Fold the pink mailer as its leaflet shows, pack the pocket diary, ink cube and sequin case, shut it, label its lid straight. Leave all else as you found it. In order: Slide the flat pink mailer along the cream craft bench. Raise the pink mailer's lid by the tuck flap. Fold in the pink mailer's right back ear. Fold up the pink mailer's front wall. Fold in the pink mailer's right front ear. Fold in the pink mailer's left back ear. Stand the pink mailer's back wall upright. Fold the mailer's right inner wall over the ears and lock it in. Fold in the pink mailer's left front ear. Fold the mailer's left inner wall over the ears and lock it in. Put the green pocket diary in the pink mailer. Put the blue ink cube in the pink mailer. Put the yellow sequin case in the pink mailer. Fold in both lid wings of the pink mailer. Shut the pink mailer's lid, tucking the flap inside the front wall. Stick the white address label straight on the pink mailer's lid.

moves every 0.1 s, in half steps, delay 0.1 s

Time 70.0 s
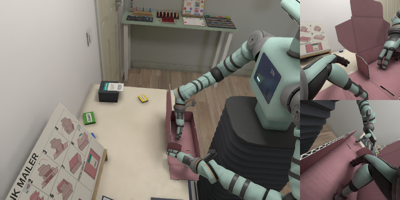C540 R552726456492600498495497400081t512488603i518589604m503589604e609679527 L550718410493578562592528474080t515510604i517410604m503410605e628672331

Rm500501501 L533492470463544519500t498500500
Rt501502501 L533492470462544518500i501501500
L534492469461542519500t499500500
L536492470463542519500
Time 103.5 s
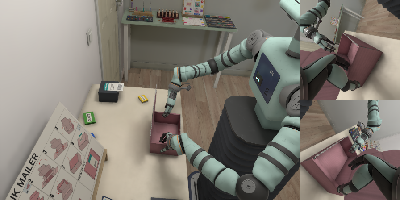C540 R534701471469595505480499402060t512503605i517576606m503576606e605671538 L530712421455589509493506400045t512489605i518431606m503432605e589657337

R506494602490550484500e548492540 L514448465502476486500
R494492594489552483500e533488533 L502472447504462477500
R482488581489552483500e513488522 L493486437503456474500
R469488568490552481500e495490509 L490492434503454471500
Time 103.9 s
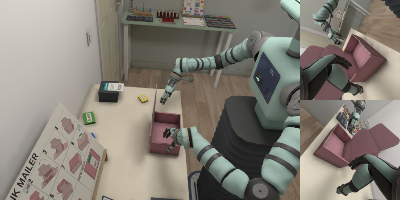C540 R536700493484599506445496417062t512502605i517576606m503576606e615669547 L533701413464593503512507401061t513497605i518424606m503424605e591652330

R464488556489550483500 L486492436503452471500
R468490544490542487500 L476490441505450475500
R478492529495528491500 L468490445505450478500
R493494512498514496500 L463488448508450481500
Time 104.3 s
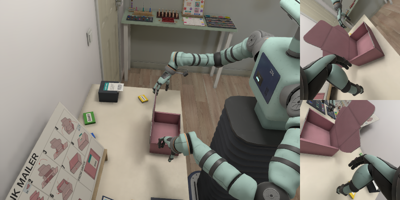C540 R529698506498600500418499443062t513502605i517576606m503576606e614667549 L530700399485599496547504412061t513498605i518424606m503423605e594647325

R500496503 L463488454508454484500
L468488463506462487500
L478492476505472491500
L491494489
